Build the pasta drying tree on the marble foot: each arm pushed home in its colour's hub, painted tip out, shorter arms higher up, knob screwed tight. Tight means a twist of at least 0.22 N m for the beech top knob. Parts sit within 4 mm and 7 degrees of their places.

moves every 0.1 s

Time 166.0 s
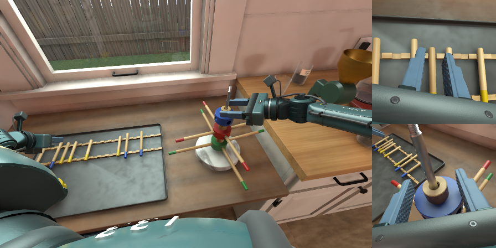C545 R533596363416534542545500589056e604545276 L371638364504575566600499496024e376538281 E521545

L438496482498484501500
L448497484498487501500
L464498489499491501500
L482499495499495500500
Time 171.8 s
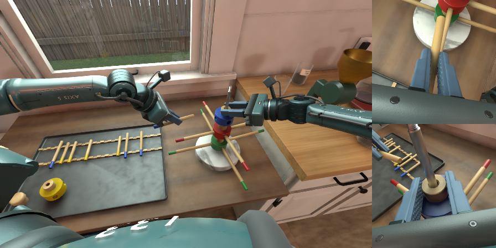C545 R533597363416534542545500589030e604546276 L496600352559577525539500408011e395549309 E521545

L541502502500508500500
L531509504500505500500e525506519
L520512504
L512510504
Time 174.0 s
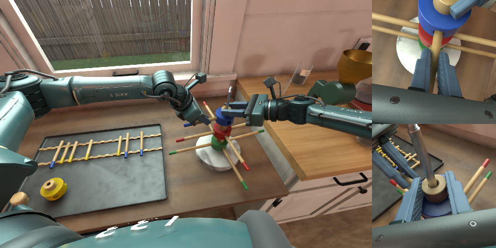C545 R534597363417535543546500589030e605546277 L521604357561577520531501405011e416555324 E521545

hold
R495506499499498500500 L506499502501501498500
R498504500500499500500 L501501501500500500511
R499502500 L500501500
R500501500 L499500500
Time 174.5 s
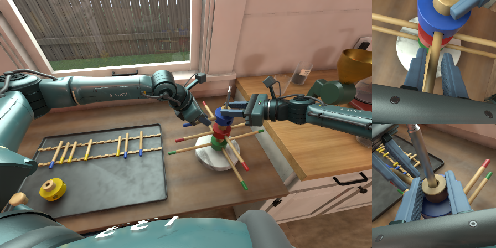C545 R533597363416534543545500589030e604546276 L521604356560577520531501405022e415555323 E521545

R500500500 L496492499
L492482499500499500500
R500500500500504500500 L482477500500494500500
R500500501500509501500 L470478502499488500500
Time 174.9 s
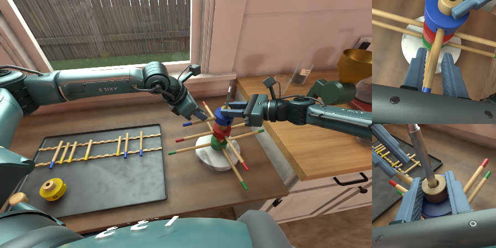C545 R533597363417534544547500588030e605546275 L516598356560577523535501406022e411552322 E521545

R500500502500514501500 L457486506498481501503e470486483
R500500502500518500500 L447497509497475501500
R501500502500521500500 L443504510497473501500
R501501502499521500500 L443510509498474502500
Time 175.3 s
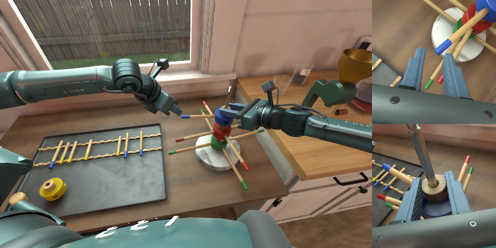C545 R534597363434534567572500570030e610549271 L492595360546579541568498427025e398548312 E521545

R501501501499521500500 L444518508498474502500
R501501501500521500500 L445527508497473501500
R502501502500521500500e496532494 L447535507497473501500
R502501502500521501500 L448542507498473502500
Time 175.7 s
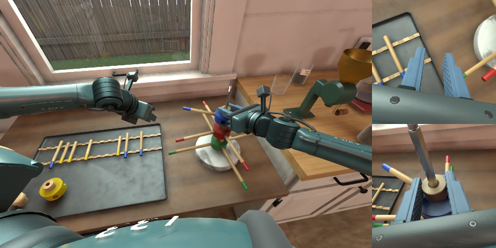C545 R534596364456534583588500547030e610560267 L471606363528581551589498455025e388548302 E521545

R502501501500521500500 L449544507498474502500
R502501501499521500500 L448545506498474501500
R502501501499521501500 L448545505498474501500
R502501500500521500500 L450544505498475502500e501506500
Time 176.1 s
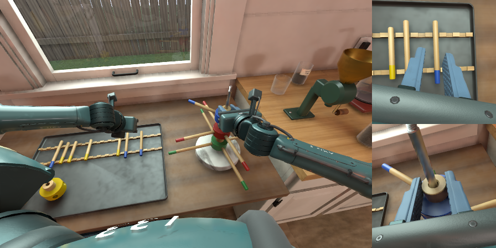C545 R535596364488534593599500513030e604570269 L445628366502584555600499498025e386551299 E521545

R502501500500521500500 L460536504498479501500e503505503
R502501501499521501500 L472524503498485501500
R502501500499521501500 L485512500499492501500
R502501500500521500500
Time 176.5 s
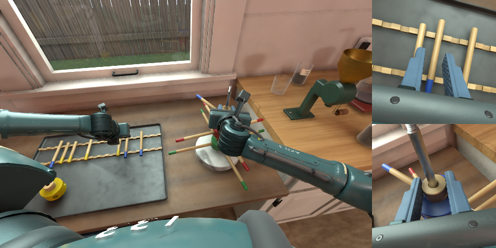C545 R536596364518534592598500481030e592575274 L435637367491585552599500517025e387553299 E521545

R502501500500521500500 L500500500
R502501499499520500500
R501501499499516500500
R501501500500511500500
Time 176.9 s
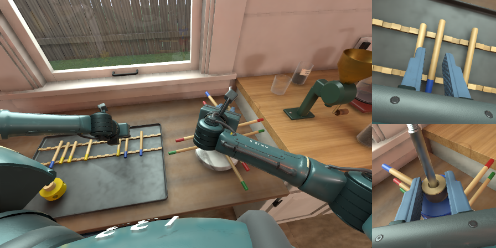C545 R537596364542534584590499456030e579577279 L435637367491585552599500517025e387553299 E521545

R501501500500505501500
hold
hold
R500501500499500500516 L502511501
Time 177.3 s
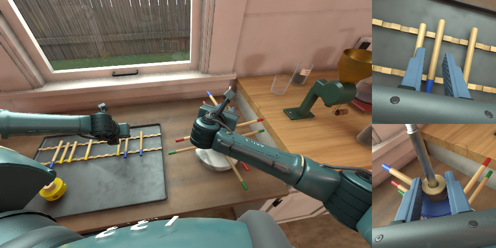C545 R537596364544534583588500453030e577578280 L435637367491585553599500517025e387553299 E521545

L504522501
R500501501500500500500 L505528500500501500500
L505528500
L503523500
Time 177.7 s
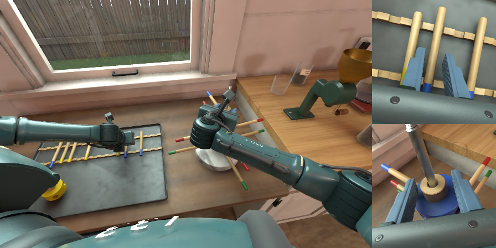C545 R537597364544534583588500453046e576578280 L437649367491585553599500516025e391558302 E521545

L501517500
L500510500
L500504500
hold
L500500500
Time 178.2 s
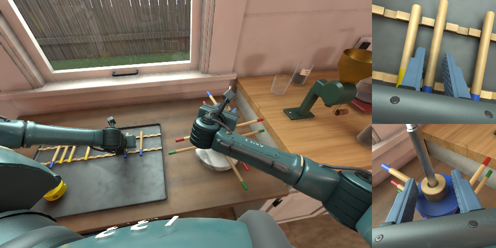C545 R537597364544534583588500453046e576578280 L437653367491585553599500516025e393561303 E521545

L500500500500500500475
hold
hold
hold
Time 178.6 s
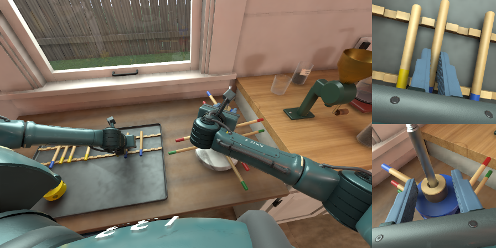C545 R537597364544534583588500453046e576578280 L437653367491585553599500516010e393561303 E521545

hold
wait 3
R500500500500496500500 L500491500
R499500500500491500500 L501479500500501500500
R499500500500485500500 L508465498500506500500
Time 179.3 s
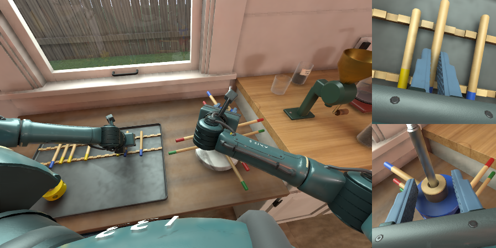C545 R537597364540534585590500457046e580578279 L437650367492585553599500516010e391559302 E521545

R499500500500481500500 L516455496499512500500
R499500500500479500500 L527452494499519500500
R498500500500479500500 L536455492500523500500
R498500501500479500500 L540457492500525500500
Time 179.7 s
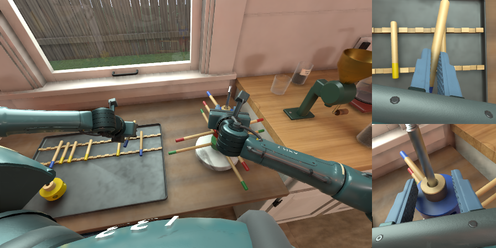C545 R536597364511534593599500488046e593575274 L448629365505585553599500489010e387551299 E521545

R498499501500479500500 L540457491500526500500e497485500
R498499500500479500500 L540456490500526499500e500487502
R498500500500479500500 L540456490500526500500
R498500500500479500500 L540459490499526500500
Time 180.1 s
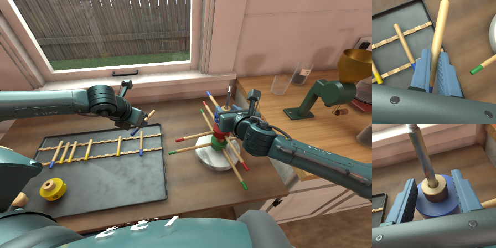C545 R535597364485534593599500516046e604570269 L463612361523585548590500456011e387547300 E521545

R498500500500479500500 L540463490499526500500
R498500499500479500500 L541470489500526500500
R498500499500479500500 L542478488500526500500
R498500499500478500500 L543488488500526500500
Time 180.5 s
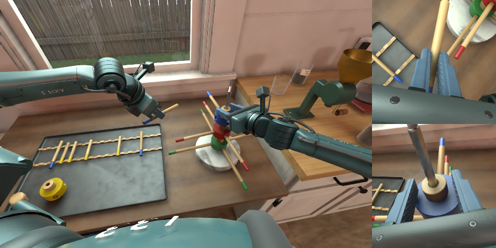C545 R534597364454534582587500549046e611560267 L484596355541585533562500422011e392546307 E521545

R498500499500478501500 L543496488500526500500
R498500499500479501500 L538505490500522500500e521503520
R498499499500479500500 L531512493500517499500
R498499498500479500500 L525517498500510499500
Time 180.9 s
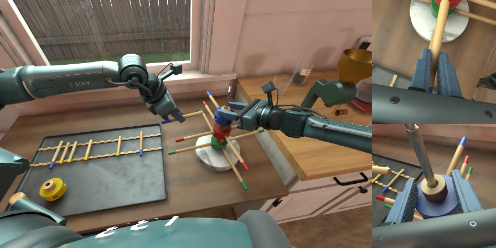C545 R534597364430534563567500574046e609548271 L500597351550585518533500406011e402548316 E521545

R498500498500480500500 L520519504500503500500
R498500498500484500500 L515517505
R499499498500488499474 L511512504
L505506502
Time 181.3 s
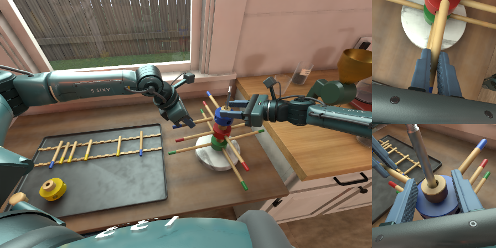C545 R533597363417534544547500588046e604544276 L508604352550585516531500405011e408551320 E521545

R499500500500498500500
hold
hold
hold
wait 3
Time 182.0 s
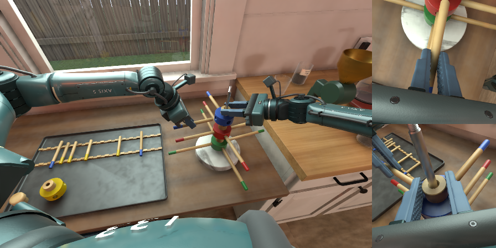C545 R533597363416534542545500589030e604544277 L508605353550585516531500405011e409552320 E521545

L504499501
L507499503
R499503500499500500500 L509500504500501499500
R499506500 L510500504
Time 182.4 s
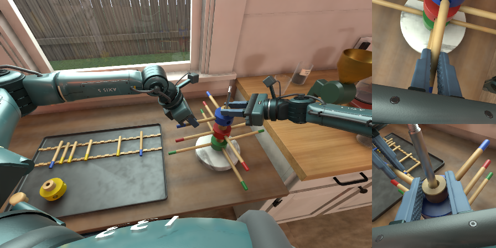C545 R533597363416534542545500589030e603544277 L511604354551584516530500405011e411552321 E521545

R497508499 L511499503501500499500
R495510499498499499500 L512499504501500498500
R494510498 L516499505
R493510498 L521498506
